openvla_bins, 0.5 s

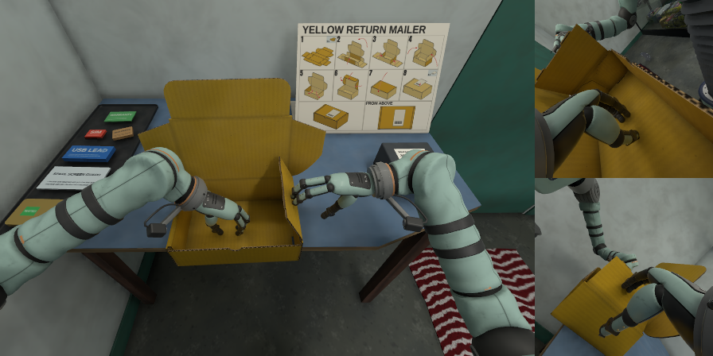R 84 55 471, -63 53 57, -78 -42 -47, 68, tips 13 -2 105, 17 77 105, 4 79 105. L -82 112 531, 2 66 75, -100 7 -3, 25, tips 13 -21 105, 18 -58 105, 4 -59 105. Base. Head 0 35. Camera 1285, 0 -67 -74

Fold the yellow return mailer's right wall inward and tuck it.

98 146 151 129 132 123 170 128 133 128 128 120 128 128 121 128 128 128 128 128 128 128 63 128 130 129 128 128 128 128 128 128 128 128 128 128 128
